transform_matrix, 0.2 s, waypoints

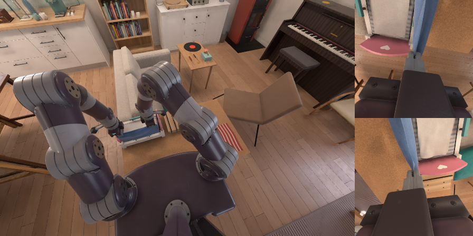R 406 24 237, 4 0 -100, 100 0 4, 3. L 404 222 237, 3 6 -100, -100 1 -3, 3. Base. Camera 8 -19 924, 50 -16 -85, -30 -95 0
right matrix: -0.002 0.999 0.044 0.406 1.000 0.002 -0.005 0.024 -0.005 0.044 -0.999 0.237; gripper: 0.003
left matrix: -0.004 -1.000 0.029 0.404 -0.998 0.006 0.063 0.222 -0.064 -0.029 -0.998 0.237; gripper: 0.003
base: 0.000 0.000 0.000

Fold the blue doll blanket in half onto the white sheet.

right matrix: -0.002 1.000 0.007 0.394 1.000 0.002 -0.004 0.024 -0.004 0.007 -1.000 0.229; gripper: 0.002
left matrix: 0.003 -1.000 -0.001 0.393 -0.999 -0.004 0.053 0.223 -0.053 0.001 -0.999 0.230; gripper: 0.006
